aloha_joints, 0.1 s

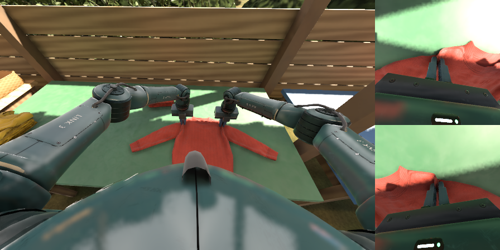R joints 67 23 -88 58 -105 72 -142, 562 -171 14, 2 0 -100, -2 -100 0, 8. L joints 76 1 -111 41 -83 65 -139, 566 52 14, 0 0 -100, -1 -100 0, 7. Torso joints 452. Base. Head 3 52. Camera 103 4 574, 62 3 -78, 5 -100 0
[1.327, 0.024, -1.946, 0.723, -1.443, 1.141, -2.431, 0.06, 1.170, 0.394, -1.537, 1.015, -1.833, 1.263, -2.470, 0.07, 0.452, 0.000, 0.000, 0.000, 0.050, 0.901]

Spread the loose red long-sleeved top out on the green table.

[1.317, 0.011, -1.946, 0.703, -1.442, 1.142, -2.438, 0.07, 1.166, 0.384, -1.539, 1.002, -1.834, 1.258, -2.473, 0.03, 0.452, 0.000, 0.000, 0.000, 0.051, 0.901]
